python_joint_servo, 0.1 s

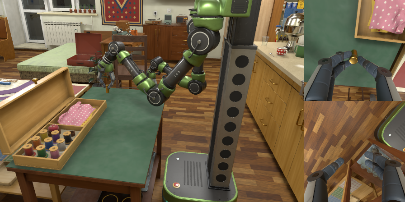R joints 26 -10 125 -14 -77 -159, 400 -406 708, 0 0 -100, -67 74 -1, 50, tips 0 -34 146, 12 32 147, -12 33 147. L joints -21 29 107 -14 -98 -165, 600 46 886, 0 0 -100, 100 1 0, 10, tips 0 14 145, 12 -15 147, -12 -11 146. Torso joints 458. Base. Camera 172 1264 1371, 12 -90 -42, -99 -14 1
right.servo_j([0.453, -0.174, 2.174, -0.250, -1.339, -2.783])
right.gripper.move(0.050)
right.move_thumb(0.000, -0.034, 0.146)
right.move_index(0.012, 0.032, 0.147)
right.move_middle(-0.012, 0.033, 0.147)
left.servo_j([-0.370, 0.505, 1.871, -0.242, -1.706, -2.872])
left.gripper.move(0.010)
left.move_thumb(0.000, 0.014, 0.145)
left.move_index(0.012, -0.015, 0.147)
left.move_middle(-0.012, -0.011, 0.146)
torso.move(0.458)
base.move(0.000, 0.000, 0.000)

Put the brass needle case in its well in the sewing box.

right.move_index(0.012, 0.033, 0.147)
left.servo_j([-0.281, 0.490, 1.903, -0.248, -1.724, -2.885])
left.gripper.move(0.000)
left.move_thumb(0.000, 0.006, 0.142)
left.move_index(0.012, -0.006, 0.144)
left.move_middle(-0.012, -0.006, 0.145)
